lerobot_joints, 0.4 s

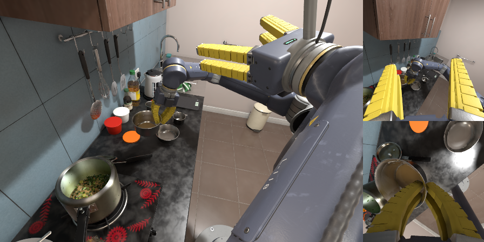R joints 85 37 -72 107 -136 115 -94, 604 -153 291, 20 14 -97, -81 -54 -24, 1. L joints 103 39 -39 141 -134 84 60, 387 36 703, 60 -80 -7, -74 -58 35, 110. Camera 401 407 782, 14 -77 -63, -96 -25 10
{"right_j1.pos": 84.7, "right_j2.pos": 37.5, "right_j3.pos": -71.8, "right_j4.pos": 107.4, "right_j5.pos": -135.7, "right_j6.pos": 115.5, "right_j7.pos": -94.0, "right_grip.pos": 1, "left_j1.pos": 103.0, "left_j2.pos": 38.6, "left_j3.pos": -38.8, "left_j4.pos": 141.1, "left_j5.pos": -133.9, "left_j6.pos": 83.7, "left_j7.pos": 59.8, "left_grip.pos": 100}

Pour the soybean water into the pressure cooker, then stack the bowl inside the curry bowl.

{"right_j1.pos": 77.6, "right_j2.pos": 48.8, "right_j3.pos": -70.3, "right_j4.pos": 112.4, "right_j5.pos": -137.3, "right_j6.pos": 111.1, "right_j7.pos": -93.4, "right_grip.pos": 0, "left_j1.pos": 103.1, "left_j2.pos": 38.6, "left_j3.pos": -38.9, "left_j4.pos": 141.1, "left_j5.pos": -133.9, "left_j6.pos": 83.8, "left_j7.pos": 59.8, "left_grip.pos": 100}
